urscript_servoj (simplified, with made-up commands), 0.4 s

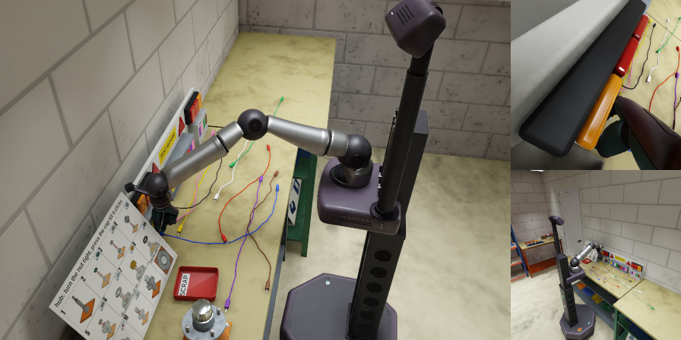R joints -15 72 30 47 135 -72 -47, 672 271 921, 7 41 -91, 5 -91 -41, 7, tips 14 35 123, 23 57 125, 7 58 125, -10 43 56, -22 41 51. Torso joints 767. Base. Camera 84 1267 2070, 19 -76 -62, -97 -24 0
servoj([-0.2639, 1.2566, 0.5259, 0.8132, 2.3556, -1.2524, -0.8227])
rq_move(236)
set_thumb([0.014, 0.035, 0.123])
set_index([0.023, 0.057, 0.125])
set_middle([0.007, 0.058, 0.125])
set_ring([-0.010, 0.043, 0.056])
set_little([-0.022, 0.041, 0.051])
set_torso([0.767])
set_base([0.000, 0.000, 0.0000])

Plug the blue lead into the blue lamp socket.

servoj([-0.2685, 1.2712, 0.5213, 0.7789, 2.3453, -1.2401, -0.8205])
rq_move(255)
set_thumb([0.022, 0.077, 0.099])
set_index([0.019, 0.036, 0.115])
set_middle([0.005, 0.037, 0.113])
set_little([-0.021, 0.041, 0.051])
